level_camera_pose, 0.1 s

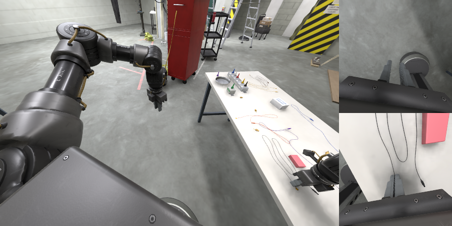R 570 590 126, 0 100 -1, 100 0 7, 1. L -68 461 487, 0 100 0, 72 0 -69, 22. Base. Head 26 46. Camera 602, 0 72 69, 100 0 0
R643648281500600499600500507001 L483615372500600500572500431022 B500500500 E500500

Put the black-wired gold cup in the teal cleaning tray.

R642645282500600499600501507000
